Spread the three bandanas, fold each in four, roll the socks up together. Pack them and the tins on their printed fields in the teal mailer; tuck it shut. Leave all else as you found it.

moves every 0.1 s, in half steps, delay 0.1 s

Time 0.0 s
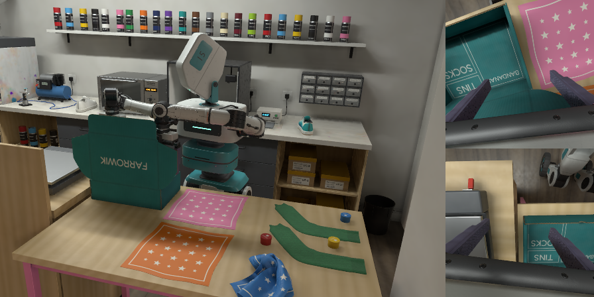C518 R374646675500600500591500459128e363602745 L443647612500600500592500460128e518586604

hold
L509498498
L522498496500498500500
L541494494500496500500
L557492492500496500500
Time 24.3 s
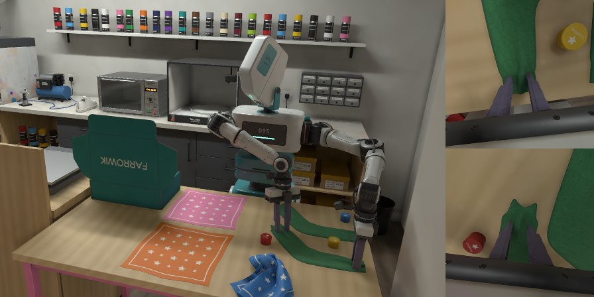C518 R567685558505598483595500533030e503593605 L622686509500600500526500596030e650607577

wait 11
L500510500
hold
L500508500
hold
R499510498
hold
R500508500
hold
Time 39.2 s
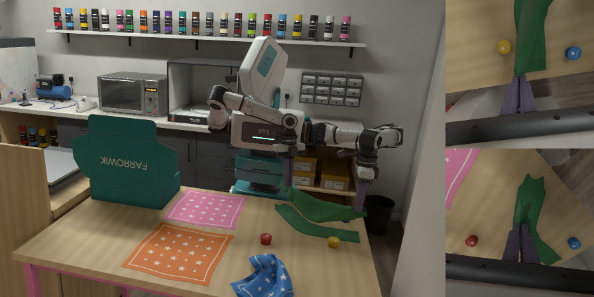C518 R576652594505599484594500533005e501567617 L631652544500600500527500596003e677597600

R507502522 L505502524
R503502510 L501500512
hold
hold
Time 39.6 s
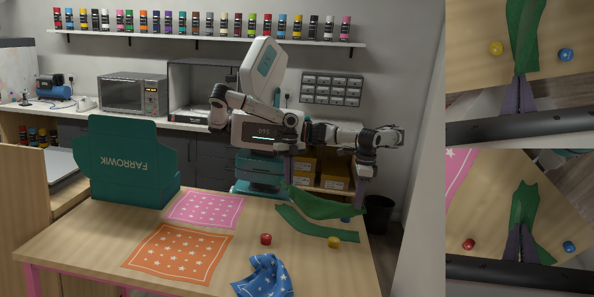C518 R578652598505599484594500533005e502565618 L632652548500600500527500596003e680599604

hold
hold
hold
hold
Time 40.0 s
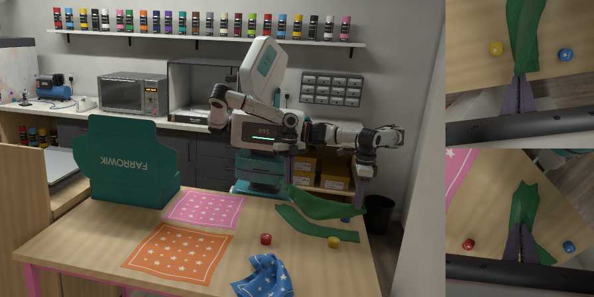C518 R578652598505599484594500533005e502565618 L632652548500600501527499596003e680599604

hold
hold
hold
Re497510492
Re490532477
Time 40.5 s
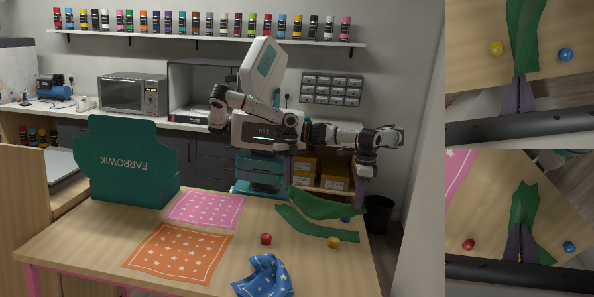C518 R578652598505599484594500533005e502566618 L632652548500600501527499596003e680599604

R500500500e487550467
Re489558466
Re493562468
Re495566471
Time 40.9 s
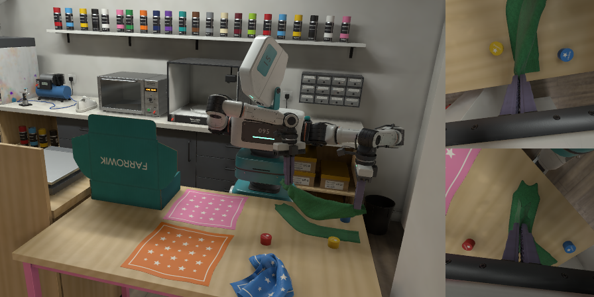C518 R578652598505599484594500533005e500575612 L632652548500600501527499596003e680598604

R500500500498498501500e501568474
Re501562479
R495504496500500500500 L498502497
R491506492 L495506496
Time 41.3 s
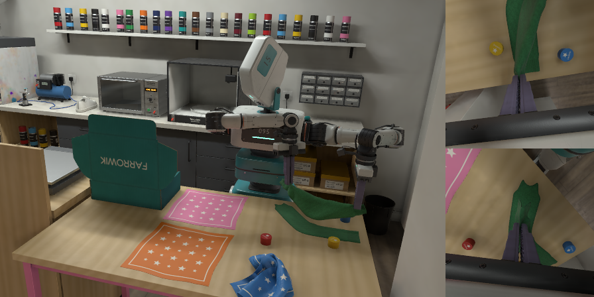C518 R578652598505599484594500534005e499589606 L632652548500600501527499596003e680599604

R485508487 L491512494
R481512485 L488514491
R475514481 L484514489
R473516478 L483516488
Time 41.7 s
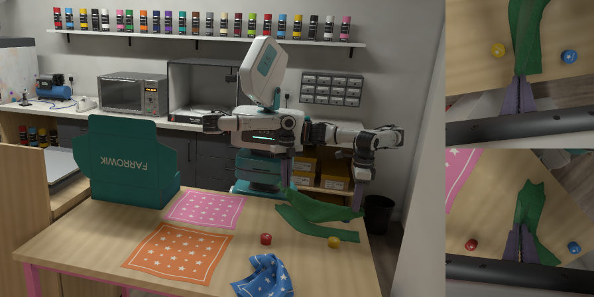C518 R574655595505599484594500533005e496592606 L630655547500600501527499596003e679598602

R473516478 L483518488
R476516478 L484518489
R478518481 L486520491498500501500
R482520486 L490522493
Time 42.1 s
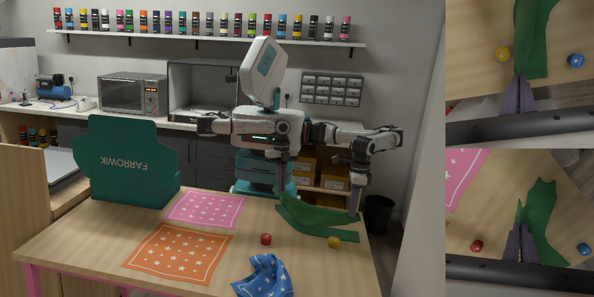C518 R568658590505599484594500533005e490594606 L626659544500600501527499596003e677598599

R490524493 L496524498
R498528501 L500528503
R506532508 L503532508
R510532513 L506532508
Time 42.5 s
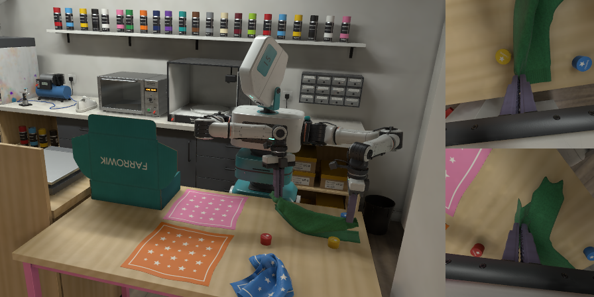C518 R567664589505599484594500533005e488597606 L625664544500600500527500596003e676600598

R511532514 L507532510
R513532517 L509532511
R516530518 L513532513
R517530519 L513530513
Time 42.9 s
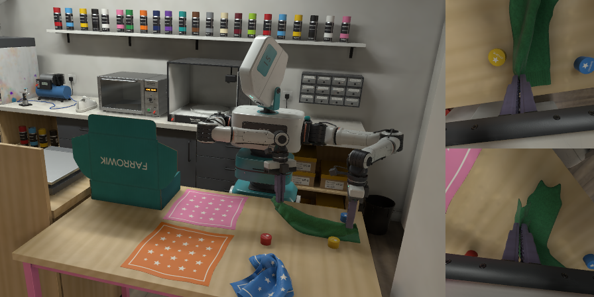C518 R569671592505599484594500533005e490600605 L627672546500600500527500596003e678602600

R519528521 L512528516
R517526522 L512526516
R518524524 L514524515
R520522523 L512522516
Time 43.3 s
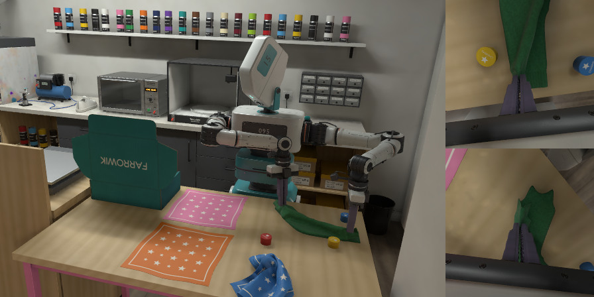C518 R573677597505599484594500533005e494603604 L630678550500600500527500596003e681605603

R521522524 L513522517
R520520523 L513520517
R517518519 L511518514
R512514516 L509514508
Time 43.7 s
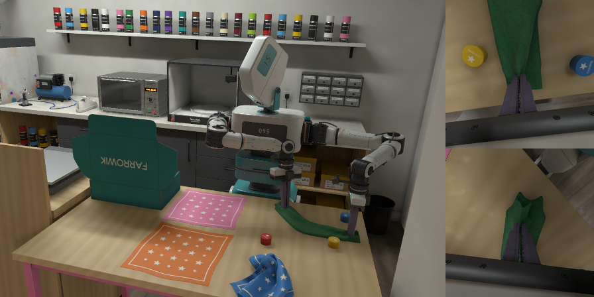C518 R578682602505599484594501533005e500605604 L632682553500600500527500596003e684607607

R507510510 L506510505
R504508505 L504508505
hold
R501502502
